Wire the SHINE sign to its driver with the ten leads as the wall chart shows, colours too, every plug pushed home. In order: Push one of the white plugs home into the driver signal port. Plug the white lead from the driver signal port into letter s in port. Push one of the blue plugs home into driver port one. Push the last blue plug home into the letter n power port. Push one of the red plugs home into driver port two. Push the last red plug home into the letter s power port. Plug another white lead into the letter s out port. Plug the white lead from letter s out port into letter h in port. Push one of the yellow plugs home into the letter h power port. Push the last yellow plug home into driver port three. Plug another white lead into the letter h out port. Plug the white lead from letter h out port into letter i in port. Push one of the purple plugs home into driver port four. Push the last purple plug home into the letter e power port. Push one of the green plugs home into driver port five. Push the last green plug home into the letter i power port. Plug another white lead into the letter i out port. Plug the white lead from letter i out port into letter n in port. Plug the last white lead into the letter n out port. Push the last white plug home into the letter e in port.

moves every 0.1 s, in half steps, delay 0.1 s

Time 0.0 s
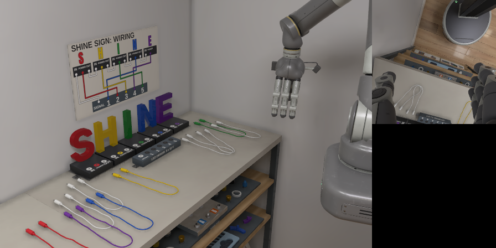C523 R593626598500600500466500406153t500408676i530590678m500590678r470590678e630508521

hold
B500500501
B500500505
B500500510
B500500516
B500500521
B500500526
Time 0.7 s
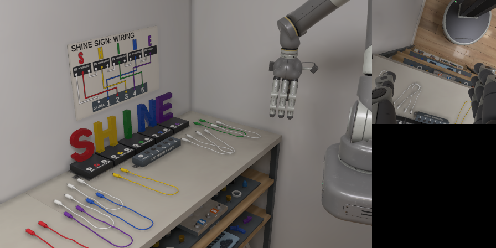C523 R590626597500600500469500405153t500408676i530590678m500590678r470590678e629508521

R499500498 B500500530
B500500534
B500500539
B500500544
B500500548
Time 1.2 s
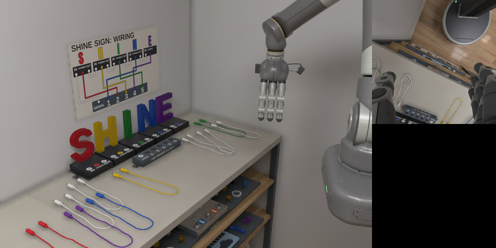C523 R574626589500600500482500402153t500408676i530590678m500590678r470590678e623508519

B500500552
B500500555
R497500499 B500500559
B500500563
B500500567
